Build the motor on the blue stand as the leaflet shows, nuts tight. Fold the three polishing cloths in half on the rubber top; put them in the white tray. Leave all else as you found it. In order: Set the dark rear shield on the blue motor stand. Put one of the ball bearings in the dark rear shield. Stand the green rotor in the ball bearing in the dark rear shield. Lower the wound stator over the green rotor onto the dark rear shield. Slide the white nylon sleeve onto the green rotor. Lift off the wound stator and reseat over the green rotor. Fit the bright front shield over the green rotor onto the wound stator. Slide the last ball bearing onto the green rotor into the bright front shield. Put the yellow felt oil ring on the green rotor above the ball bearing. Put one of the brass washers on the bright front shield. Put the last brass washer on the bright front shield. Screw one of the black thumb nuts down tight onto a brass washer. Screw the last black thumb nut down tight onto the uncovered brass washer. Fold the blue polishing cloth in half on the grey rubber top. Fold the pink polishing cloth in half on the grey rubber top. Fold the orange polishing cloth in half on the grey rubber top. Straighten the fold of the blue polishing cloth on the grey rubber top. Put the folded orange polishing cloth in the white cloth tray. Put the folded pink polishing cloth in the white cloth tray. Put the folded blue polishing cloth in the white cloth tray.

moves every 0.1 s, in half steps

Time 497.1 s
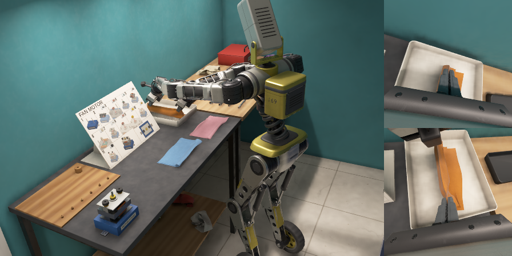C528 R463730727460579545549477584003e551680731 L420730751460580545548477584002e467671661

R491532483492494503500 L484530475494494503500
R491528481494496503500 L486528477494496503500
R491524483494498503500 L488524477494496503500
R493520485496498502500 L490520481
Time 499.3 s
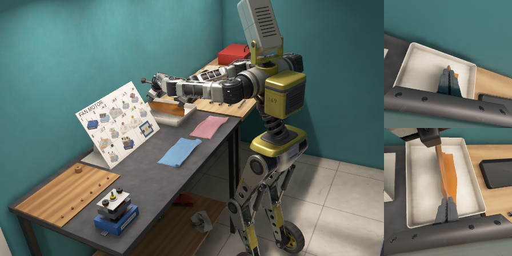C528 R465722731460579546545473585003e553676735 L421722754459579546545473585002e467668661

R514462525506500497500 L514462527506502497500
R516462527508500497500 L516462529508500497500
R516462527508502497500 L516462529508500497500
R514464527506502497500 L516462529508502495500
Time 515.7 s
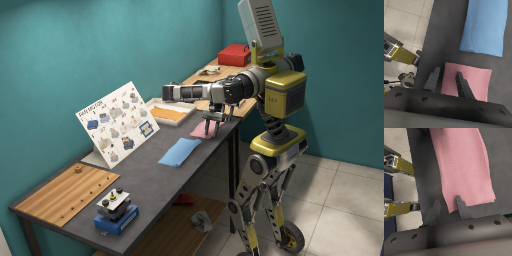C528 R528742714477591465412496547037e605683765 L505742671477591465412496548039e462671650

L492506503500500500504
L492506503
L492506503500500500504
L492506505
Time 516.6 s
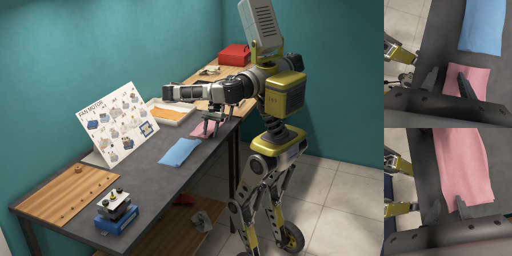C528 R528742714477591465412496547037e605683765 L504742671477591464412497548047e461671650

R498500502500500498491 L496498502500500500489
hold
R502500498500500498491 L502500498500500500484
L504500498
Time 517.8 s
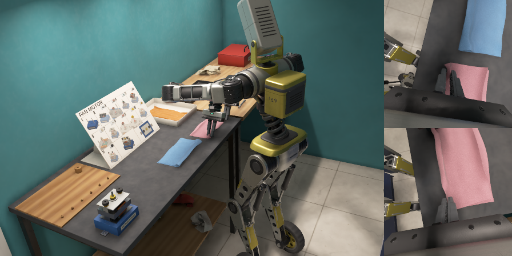C528 R528742714477591465412496547003e605683765 L505742671477591464412496548011e462671650

L500500500500500500495
L500500500500500500495
hold
L500500500500500500495
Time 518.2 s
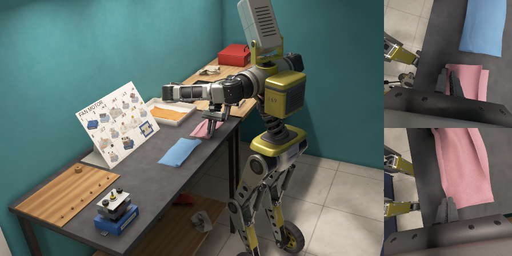C528 R528742714477591465412496547003e605683765 L505742671477591464412496548009e462671650

L500502500500500500495
hold
hold
hold
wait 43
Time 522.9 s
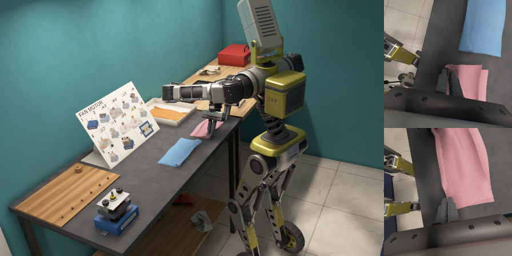C528 R528742714477591465412496547003e605683765 L505741671477591464412496548008e462671650

L500504500500500498510
L500506500500500498514
L496506500
L494502502500500500509
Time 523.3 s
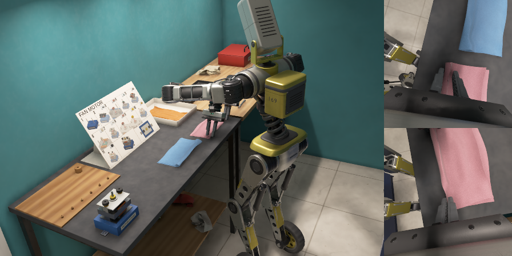C528 R528742714477591465412496547003e605683765 L505742671477591465412497548021e461671650

L492504503
L492502505500500500508
L492502505
L492502503500498500508
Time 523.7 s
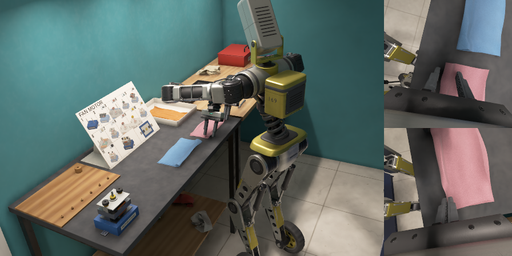C528 R528742714477591465412496547003e605683765 L503742672478591464412497548046e461670649

L492502503
L492502503
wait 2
L498502502
hold
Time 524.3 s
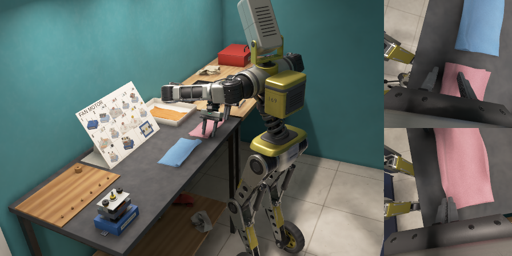C528 R528742714477591465412496547003e605683765 L502742672478591464412497547046e461670649

hold
L500494500e500490504
L500486500500500500496
R500500500 L500480498
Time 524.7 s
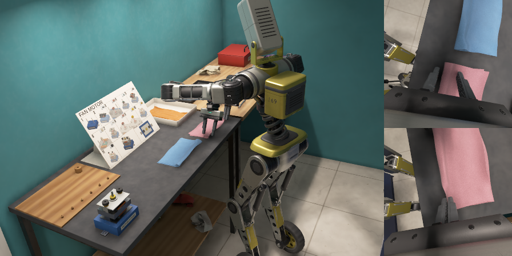C528 R528742714477591465412496547003e605683765 L502740672478591464412497547042e461669649

L500478498500500500488
L504482498
L504488498500500500490
L504496498
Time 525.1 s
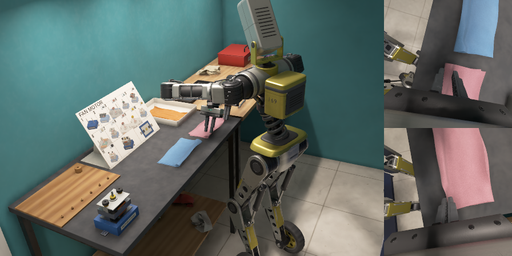C528 R528742714477591465412496547003e605683765 L503737672478591465412497547020e460667649

L504502498
L504508498
L502514500
L500518500
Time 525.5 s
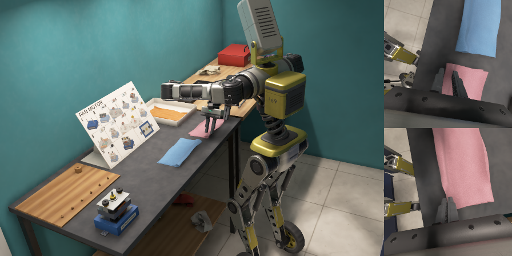C528 R528742714477591465412496547003e605683765 L504739672478591464412497547020e461668649

L498518500
L500514500
L500510500500500500494
L502506498
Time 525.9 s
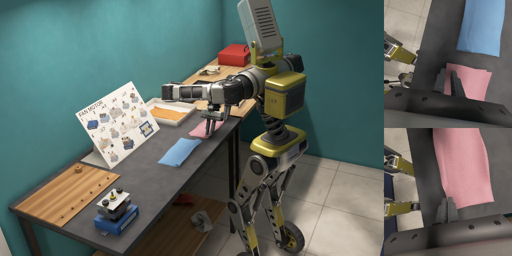C528 R528742714477591465412496547003e605683765 L504741671478591464412497547014e461670649

L504502498500500500493
L506500497500500500493
L506500497500500500495
hold
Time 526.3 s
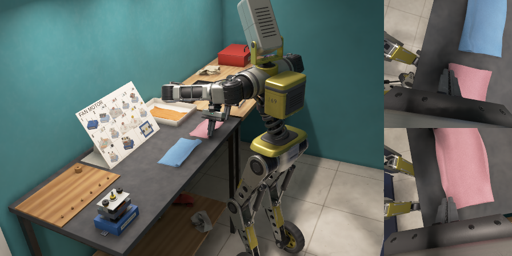C528 R528742714478591465412496547003e605683765 L505742671478591464412497547002e461670650

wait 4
R500498500 L500498500
R500496500 L500494500
R500494500 L500492500
R500492500 L500492500
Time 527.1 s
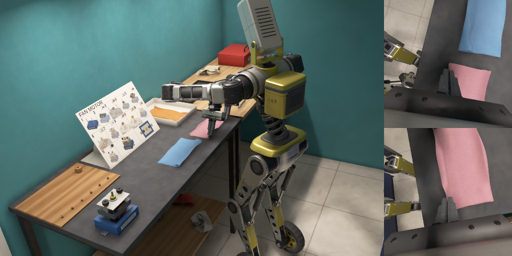C528 R528741714478591465412496547003e605683765 L505741671478591464412497547002e461670650

R498488500 L498490500
R496484502 L498486502
R496480502 L496480502
R494478503 L494476503
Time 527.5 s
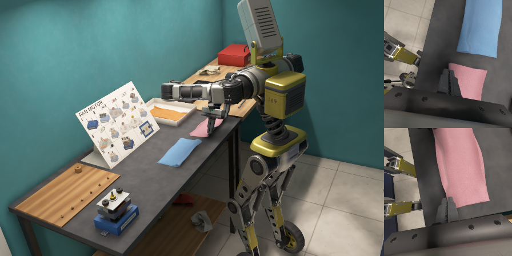C528 R528738714477591465412496547003e604681766 L504737671478591464412497547002e461668649

R492474503 L492474505
R492474505 L492476505
R494484503 L494484502
L498494500
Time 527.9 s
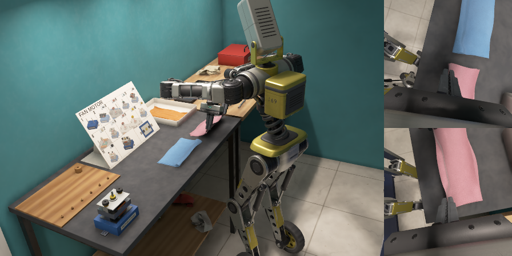C528 R526733715477591465412496547003e603679766 L503733672478591464412497547002e460665648

hold
hold
hold
R496492502 L496494504500500502500
R492484505500500502500 L489486507
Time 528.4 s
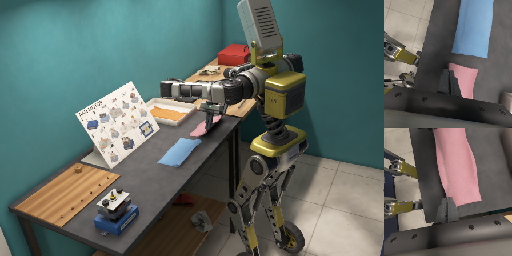C528 R525732716477591465412496547003e603679766 L502732672477591464412496547002e460665648

R485474509500500504500 L483474509502502502500
R479468512500502504500e498494502 L479466510502502504500e500458498
R473458514500502504500e488478503 L475458516500500506500e502442502
R470450518500500506500 L468452519500500506500e502446496
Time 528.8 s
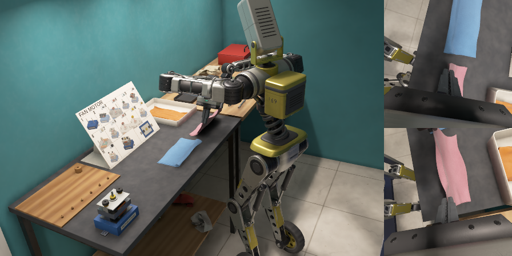C528 R521725718475590465412494548003e601676767 L498725675474590465412494548002e460656648

R466444521502502506500 L464446521500502506500e504442494
R466442521500504506500 L462442525499506508500e506436495
R472444522499510508500 L459444531501510508500e514434499
R482452523501516508500 L459450535501514508500e516444501
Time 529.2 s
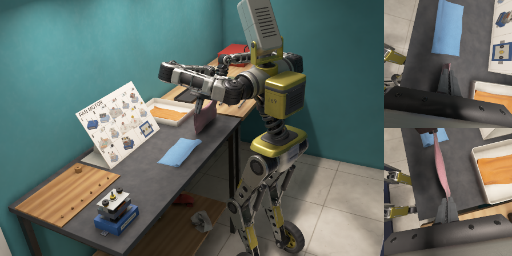C528 R514712723468589467416489553003e599670767 L488711681468589467416489552002e462643646

R488454521501520510500 L461454539501518510500
R492458519501522508500 L460458543501524510500
R492462519501524508500 L460462545501526508500e516464505
R493464517503526508500 L460464547501526508500e518458503
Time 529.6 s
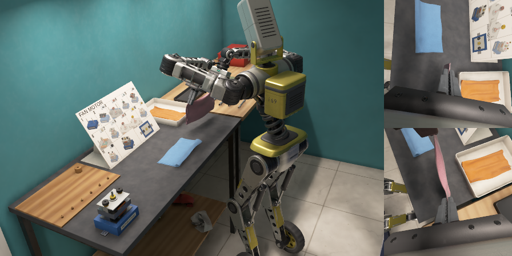C528 R512703727457586474427483566003e602666768 L480703691457586474427483566002e464635647

R493466517503526508500 L460466551503526508500e514472505
R493472517503528508500 L458472553503528508500
R493480515503530508500 L457480557503530508500
R493486513503530506500 L461486559505532508500
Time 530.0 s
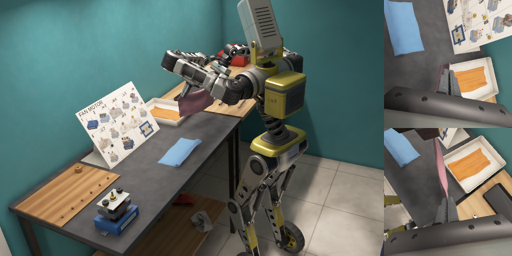C528 R511697731447584487444477580003e604663769 L471697703448584486444478580002e467631649

R491490513503532506500 L463490559505532506500
R489494511504532504500 L463494559504532504500
R489498509504530504500 L465498559504532504500
R487500511504530504500 L467500560505532506500
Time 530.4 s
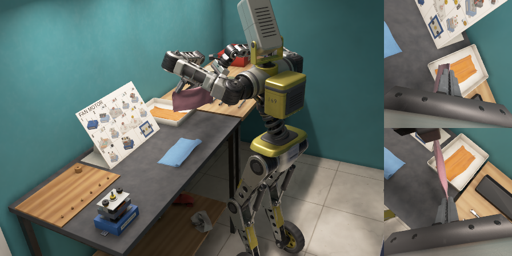C528 R508696734443582502465473590003e602661768 L463696716443582502465474590002e467633650

R485500511504532504500 L469500562506532504500
R483498509506532504500 L469500562506532504500
R481498509506532504500 L471500562508532505500
R479500510506532504500 L471500562508532505500
